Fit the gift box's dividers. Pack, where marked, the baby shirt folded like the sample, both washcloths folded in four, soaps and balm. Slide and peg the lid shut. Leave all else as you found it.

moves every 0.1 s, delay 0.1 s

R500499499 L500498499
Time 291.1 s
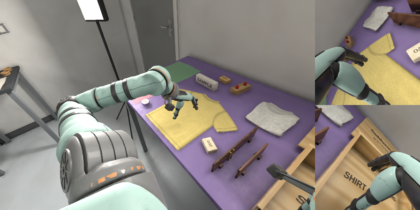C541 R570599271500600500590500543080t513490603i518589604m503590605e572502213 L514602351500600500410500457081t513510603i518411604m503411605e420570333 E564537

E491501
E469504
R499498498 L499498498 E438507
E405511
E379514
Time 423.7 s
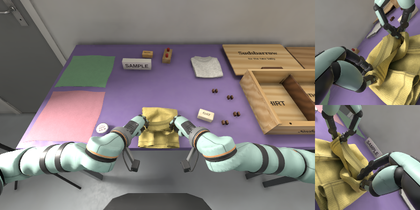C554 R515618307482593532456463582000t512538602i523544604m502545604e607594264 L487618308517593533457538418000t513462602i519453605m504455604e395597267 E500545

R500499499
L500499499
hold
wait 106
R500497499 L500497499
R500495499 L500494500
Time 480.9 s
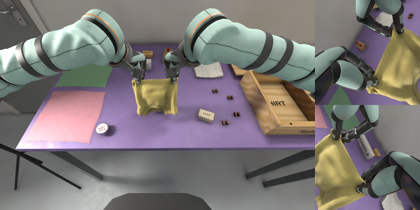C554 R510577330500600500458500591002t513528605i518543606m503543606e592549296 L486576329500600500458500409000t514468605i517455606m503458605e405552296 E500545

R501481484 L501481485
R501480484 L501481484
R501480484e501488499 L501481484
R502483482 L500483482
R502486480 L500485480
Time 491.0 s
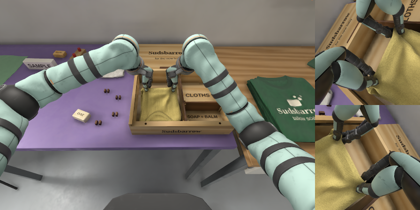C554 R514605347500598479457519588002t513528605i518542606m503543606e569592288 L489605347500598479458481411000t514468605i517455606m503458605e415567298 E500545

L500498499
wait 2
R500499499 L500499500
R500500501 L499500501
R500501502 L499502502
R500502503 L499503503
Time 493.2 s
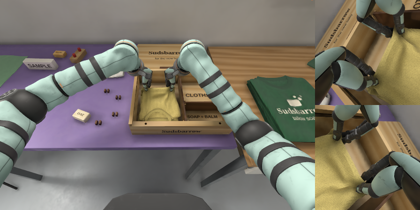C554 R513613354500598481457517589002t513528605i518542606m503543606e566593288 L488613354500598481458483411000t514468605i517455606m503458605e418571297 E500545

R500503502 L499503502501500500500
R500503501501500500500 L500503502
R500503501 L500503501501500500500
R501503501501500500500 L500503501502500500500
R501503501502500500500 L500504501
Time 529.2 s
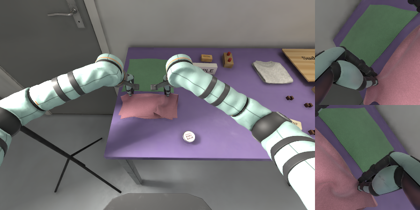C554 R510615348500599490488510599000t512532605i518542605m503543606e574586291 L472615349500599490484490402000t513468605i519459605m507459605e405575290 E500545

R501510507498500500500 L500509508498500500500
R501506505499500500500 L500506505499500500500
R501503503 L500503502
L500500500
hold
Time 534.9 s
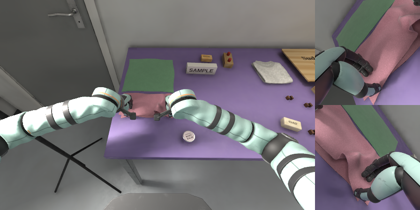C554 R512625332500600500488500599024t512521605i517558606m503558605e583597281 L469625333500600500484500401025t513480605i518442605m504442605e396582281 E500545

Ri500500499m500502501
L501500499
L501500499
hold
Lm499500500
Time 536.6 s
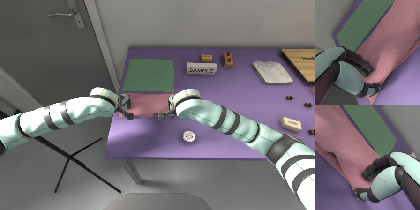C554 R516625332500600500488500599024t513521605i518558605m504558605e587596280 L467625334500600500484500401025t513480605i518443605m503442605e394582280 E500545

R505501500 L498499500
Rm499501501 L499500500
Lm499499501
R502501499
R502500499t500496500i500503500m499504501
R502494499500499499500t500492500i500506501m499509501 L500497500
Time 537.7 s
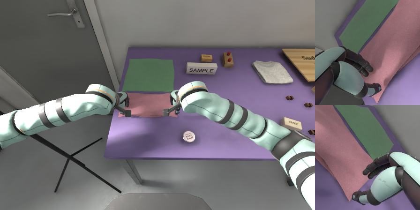C554 R516616333500600500478500598038t512514605i518564605m503566606e588591282 L466621333500600500484500401025t513480605i518442605m503441606e393578280 E500545

R489493504500483500500m500498499 L498481499
R488496504500483500500m500499500 L498482498
R488496504500483500500 L497482498501501500500
R488496504500483500500 L496481498501502500500
R489496504500483501500 L495482498500503500500
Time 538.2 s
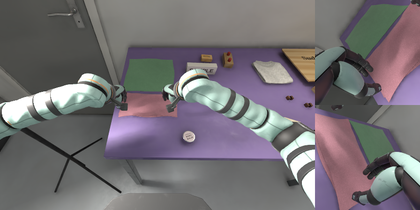C554 R510614335501600500448501586037t512514605i518564605m504564605e587588286 L464611333500600500483500401025t513480605i518442605m503442605e391573281 E500545

R489496503500483501500 L493482498500503500500
R488497503500483500500 L494482497500503500500
R488496504500483500500 L494483497499503501500
R488496504500483501500 L494483498499503500500
R488496504500483501500 L494482498500504500500
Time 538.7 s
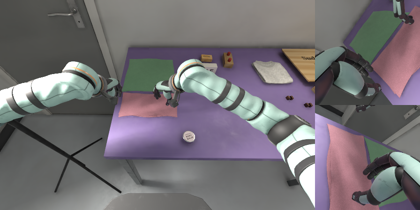C554 R504612338501600499426501567037t512514605i518564605m504564605e584585289 L461603332499600500478500402025t513480605i518442605m503442605e388567280 E500545

R489497503500483500500 L493482497500504500500
R489498503501483500500 L494483497500503500500
R490502502501483500500 L494483497500503500500
R490505501500483500500 L494482498500503500500
R490506502500483500500 L494482498500503500500
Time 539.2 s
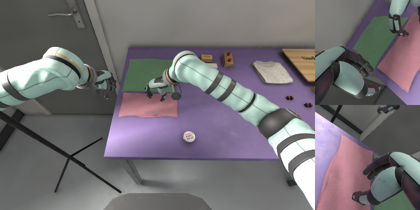C554 R497613340500600500407500536037t512514605i518564605m504564605e577583293 L457593331500600500471500404025t513480605i518442605m503442605e383560277 E500545

R490507502500483500500 L494483498500503500500
R491506501500485500500 L495484497500503500500
R492505501500487500500 L495485497500503500500
R494504500500489501500 L496488498
R497502499500492501500 L498491499500501500500
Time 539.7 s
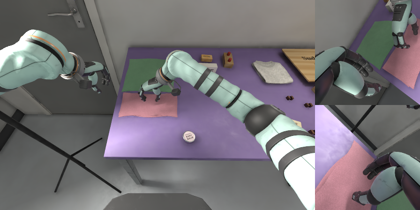C554 R492617341500600499400500508037t512514605i518564605m504564605e568582295 L454585331500600500465500406025t513480605i518442605m503442605e380554275 E500545

R499500499501496500500 L500495499
hold
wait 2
R501499499
hold
R502499500
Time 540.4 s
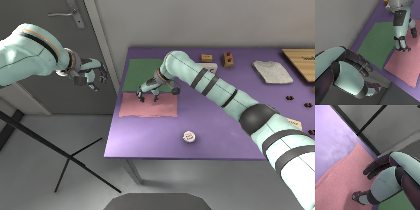C554 R491618342500600500400500502037t512514605i518564605m504564605e567582295 L453584331500600500465500406025t513480605i518442605m503442605e380554275 E500545

hold
hold
L501498498
hold
R501502498
R500508498
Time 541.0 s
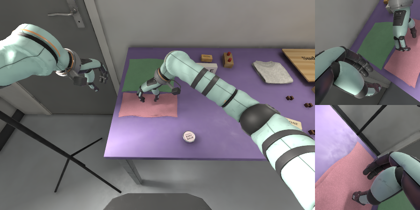C554 R491618342500600500400500502037t512514605i518564605m504564605e568583295 L453583330500600500465500406025t513480605i518442605m503442605e380554274 E500545

R500511499
R500512499
R500509499
R501503499
hold
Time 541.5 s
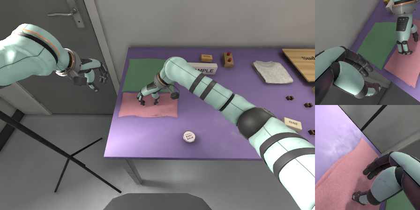C554 R491624342500600500400500502037t512514605i518564605m504564605e566585293 L453583330500600500465500406025t513480605i518442605m503442605e380554274 E500545

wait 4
R500498499
hold
hold
hold
R501500498
R501504498
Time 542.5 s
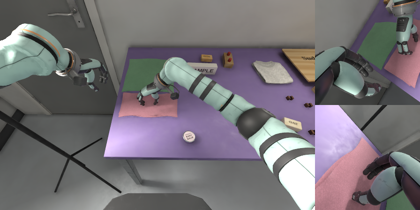C554 R491624342500600500400500502037t512514605i518564605m504564605e566585293 L453583330500600500465500406025t513480605i518442605m503442605e380554274 E500545

R501506499
R501504499
R501503499
hold
hold
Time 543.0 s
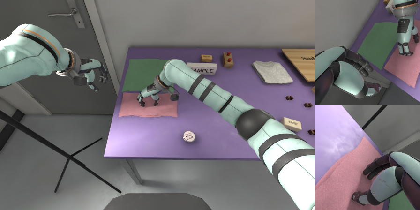C554 R490626342500600500400500502037t512514605i518564605m504564605e566586294 L453583331500600500465500406025t513480605i518442605m503442605e380554275 E500545

hold
R501502499t500501500
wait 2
Rt500505500i500496500m500496500
hold
Rt500505500i500496500m500495500
Rt500505500i500496500m500496500
Rt500505500i500496500m500496500
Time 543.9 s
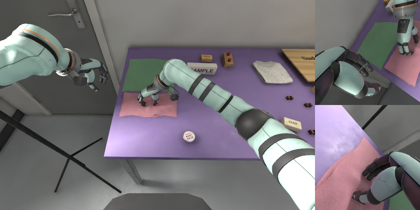C554 R490625342500600500400500502031t512516605i518560605m504560605e566586294 L453584331500600500465500406025t513480605i518442605m503442605e380554275 E500545

R501501499t500505500i500496500m500496500
Rt500506499i500496500m500496500
R501502499t500506499i500496500m500496500
Rt501506500i500496500m500496500
Ri500496500m500496500
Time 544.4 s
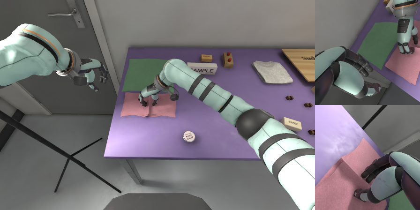C554 R490625342500600500400500502022t512521604i518555605m504555605e566586293 L453584331500600500465500406025t513480605i518442605m503442605e380554275 E500545

Rt500504500i500496500m500496500
Rt500505500i500495500m500495500
Rt500506500i500495500m500495500
Ri500495500m500495500
R501501499t501506500i500495500m500495500
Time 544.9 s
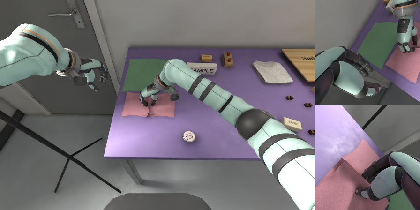C554 R491625342500600500400500502009t512526605i518549605m504548605e566586294 L453583331500600500465500406025t513480605i518442605m503442605e380554275 E500545

Rt501507500i500495500m500495500
R501502499i500494500m500495500
Rt500502499i500494499m500495500
Ri500493499m500494500
Rt501511497i500495498m500498499
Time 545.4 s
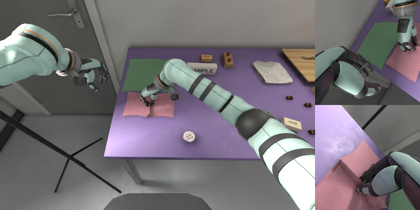C554 R491625342500600500400500502003t512528606i518544606m504542606e566586294 L453583331500600500465500406025t513480605i518442605m503442605e380554275 E500545

Rt502522493i499490496m500496497
Rt504532487i498485492m501494495
Rt504534485i498483491m501491494
R501502499
hold
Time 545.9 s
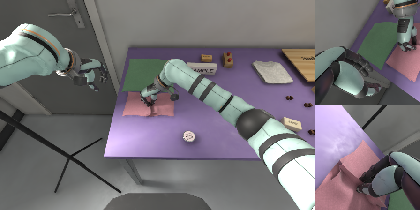C554 R491625342500600500400500502000t512530605i518542606m506543606e566586294 L453583331500600500465500406025t513480605i518442605m503442605e380554275 E500545

hold
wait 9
R501496499
R501493499
R500487499
R501481499
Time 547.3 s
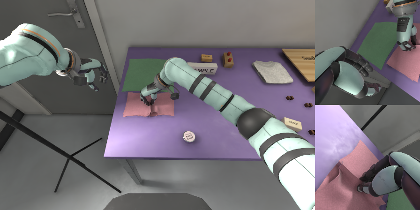C554 R491622342500600500400500502000t512531605i517542605m506544606e567585294 L453583330500600500465500406025t513480605i518442605m503442605e380554274 E500545

R502476499
R501474499499499501500
R500474499
R501475499
R502474499
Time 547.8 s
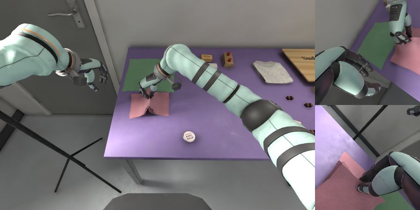C554 R491610342500600499400500502000t512531605i517542605m506544606e568578297 L453583330500600500465500406025t513480605i518442605m503442605e380554274 E500545

R503474499
R504474499
R505475499
R506475499
R507476499
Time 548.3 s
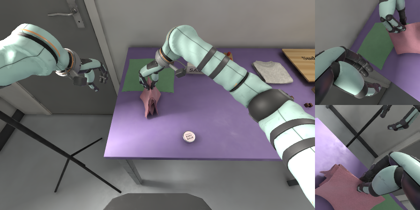C554 R493596342499600499400499502000t512531605i517542605m506544606e570571299 L453583330500600500465500406025t513480605i518442605m503442605e380554274 E500545

R508478499
R507480499
R506484499
R504488499
R503493499
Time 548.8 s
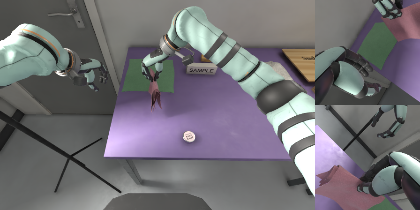C554 R495587342499600499400499501000t512531605i517542605m506544606e573565301 L453583330500600500465500406025t513480605i518442605m503442605e380554274 E500545

hold
hold
hold
hold
hold
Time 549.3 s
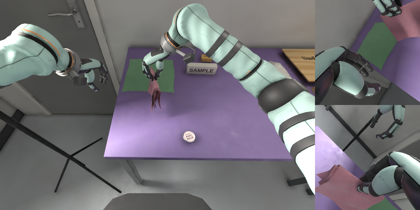C554 R496587342499600499400499502000t512531605i517542605m506544606e573565301 L453583330500600500465500406025t513480605i518442605m503442605e380554274 E500545

hold
hold
hold
hold
hold
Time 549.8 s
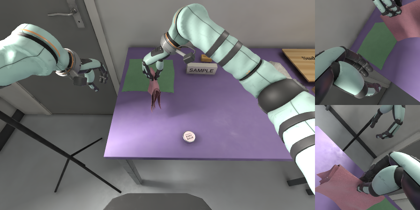C554 R496587342499600499400499502000t512531605i517542605m506544606e573565301 L453583330500600500465500406025t513480605i518442605m503442605e380554274 E500545

hold
hold
hold
R506495499
R513491500
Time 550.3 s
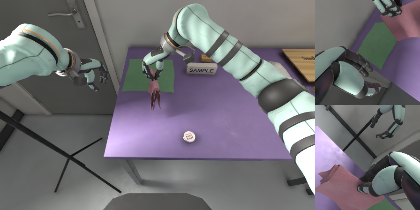C554 R497586342500600499400500502000t512531605i517542605m506544606e574565301 L453584330500600500465500406025t513480605i518442605m503442605e380554274 E500545

R520488500
R526485499
R531483499
R533481500501500499500
R534481501
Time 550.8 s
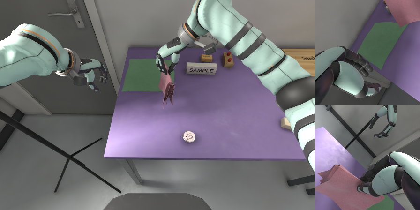C554 R511578342500600500400500502000t512531605i517542605m506544606e584561298 L453583330500600500465500406025t513480605i518442605m503442605e380554274 E500545

R535483501
R537487500
R538491500
R538494501
R538496502
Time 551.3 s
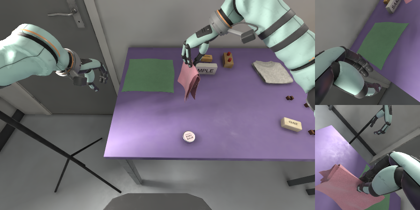C554 R531573343500600501400500502000t512531605i517542605m506544606e596557293 L453583330500600500465500406025t513480605i518442605m503442605e380554274 E500545

R538497501
R538497501
R538497501e513500491
R537497501
R537498501
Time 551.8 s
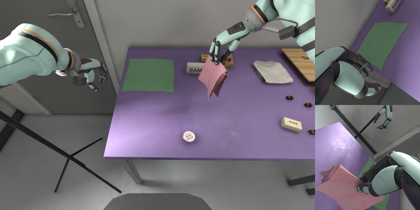C554 R552571344500600500400500502000t512531605i517542605m506544606e605556287 L453583330500600500465500406025t513480605i518442605m503442605e380554274 E500545

R538497501
R538496501
R537497501
R534497501
R530497500
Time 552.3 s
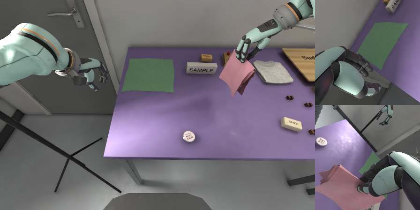C554 R571571345500600500400500502000t512531605i517542605m506544606e610553283 L453583330500600500465500406025t513480605i518442605m503442605e380553275 E500545

R523498500
R517498500
R508498499
hold
hold
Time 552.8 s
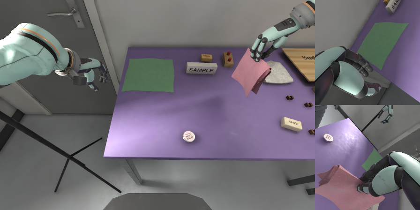C554 R581570346500600500400500502000t512531605i517542605m506544606e612551281 L453583330500600500465500406025t513480605i518442605m503442605e379554274 E500545

hold
R500498499
hold
hold
hold
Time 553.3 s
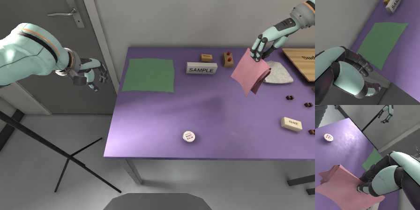C554 R581570346500600500400500502000t512531605i517542605m506544606e612551281 L453583330500600500465500406025t513480605i518442605m503442605e380553274 E500545

hold
B500497500
B500493500
B500487500
B500481500
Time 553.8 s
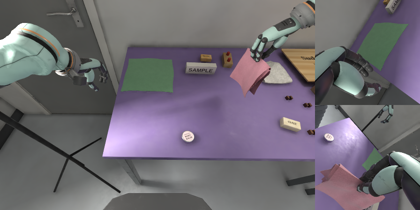C554 R581570346501600500400501502000t512531605i517542605m506544606e614551281 L453583330500600500465500406025t513480605i518442605m503442605e381554274 E500545

B499475500
B499470499
B500465499
L501498499 B500460500
B499456500
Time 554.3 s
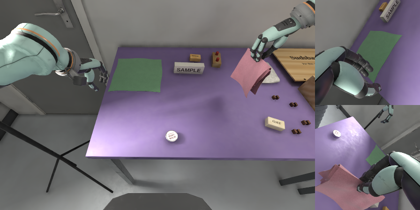C554 R581570346501600500400501502000t512531605i517542605m506544606e613551281 L453583330500600500465500406025t513480605i518442605m503442605e380554275 E500545

B499452499
B499447499
B499443500
B499440500
B499437499
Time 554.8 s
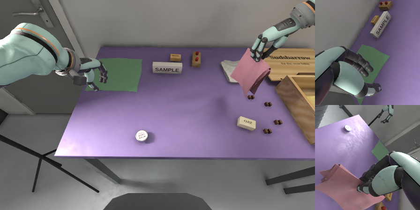C554 R581570346500600500400500502000t512531605i517542605m506544606e610551281 L453583330500600500465500406025t513480605i518442605m503442605e377553275 E500545

B499434499
B499432499
B499430499
B499429499
B498428499
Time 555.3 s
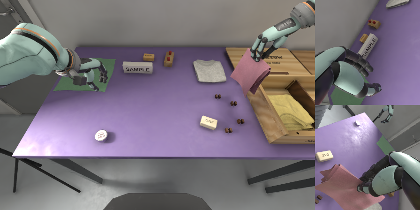C554 R581570346500600500400500502000t512531605i517542605m506544606e613551281 L453583330500600500465500406025t513480605i518442605m503442605e380553274 E500545

B498427499
B499427499
B499428499
B499429499
B499430500
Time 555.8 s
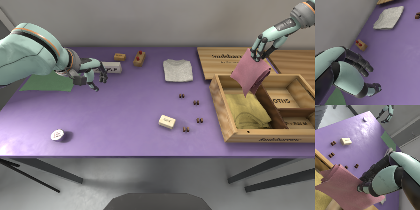C554 R581570346500600500400500502000t512531605i517542605m506544606e612551281 L453583330500600500465500406025t513480605i518442605m503442605e379553274 E500545

B499432500
B499434499
B499437499
B499440499
B499443499
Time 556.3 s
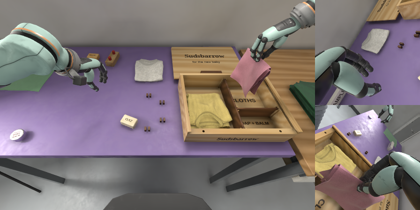C554 R581570346500600500400500502000t512531605i517542605m506544606e612551281 L453583330500600500465500406025t513480605i518442605m503442605e379553274 E500545

B499447500
B499451500
B499456499
B500460499
B500465500
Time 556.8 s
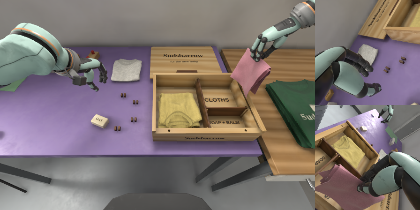C554 R580570346500600500400500502000t512531605i517542605m506544606e612551281 L453583330500600500465500406025t513480605i518442605m503442605e379553275 E500545

B499470500
B499476500
B500481500
B500486500
B500492500
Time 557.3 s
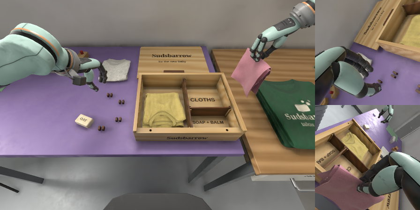C554 R580570346500600500400500502000t512531605i517542605m506544606e611551281 L453583330500600500465500406025t513480605i518442605m503442605e378554274 E500545

hold
hold
hold
hold
hold
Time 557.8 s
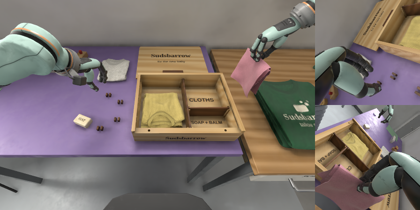C554 R581570346500600500400500502000t512531605i517542605m506544606e613551281 L453583330500600500465500406025t513480605i518442605m503442605e380553274 E500545

hold
hold
hold
hold
hold
